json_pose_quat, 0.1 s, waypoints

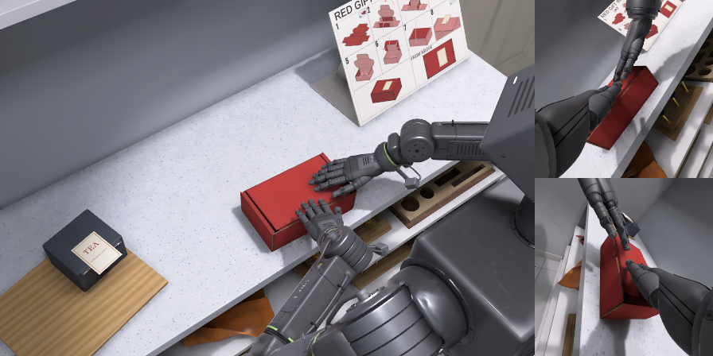R 468 -125 902, 6 11 -99, 57 81 12, 26, tips 46 87 62, 22 121 81, 2 131 83, -15 122 82, -33 103 71. L 397 6 919, 14 -6 -99, -92 36 -15, 24, tips 46 -87 62, 23 -121 81, 3 -128 87, -15 -121 82, -34 -103 71. Base. Camera -91 512 2021, 50 -36 -79, -58 -81 1
{"right": {"position": [0.468, -0.125, 0.902], "rotation": [0.014, 0.299, 0.952, 0.061], "gripper": 0.026, "thumb": [0.046, 0.087, 0.062], "index": [0.022, 0.121, 0.081], "middle": [0.002, 0.131, 0.083], "ring": [-0.015, 0.122, 0.082], "little": [-0.033, 0.103, 0.071]}, "left": {"position": [0.397, 0.006, 0.919], "rotation": [0.043, -0.561, 0.825, -0.063], "gripper": 0.024, "thumb": [0.046, -0.087, 0.062], "index": [0.023, -0.121, 0.081], "middle": [0.003, -0.128, 0.087], "ring": [-0.015, -0.121, 0.082], "little": [-0.034, -0.103, 0.071]}, "base": [0.000, 0.000, 0.000]}

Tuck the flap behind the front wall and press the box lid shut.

{"right": {"position": [0.466, -0.124, 0.900], "rotation": [0.015, 0.297, 0.953, 0.056], "gripper": 0.024, "thumb": [0.047, 0.087, 0.062], "index": [0.023, 0.118, 0.083], "middle": [0.005, 0.127, 0.087], "ring": [-0.016, 0.122, 0.082], "little": [-0.033, 0.103, 0.072]}, "left": {"position": [0.401, 0.006, 0.905], "rotation": [0.042, -0.561, 0.825, -0.061], "gripper": 0.025, "thumb": [0.047, -0.088, 0.062], "middle": [0.003, -0.130, 0.084], "ring": [-0.015, -0.122, 0.082]}, "base": [0.000, 0.001, 0.000]}
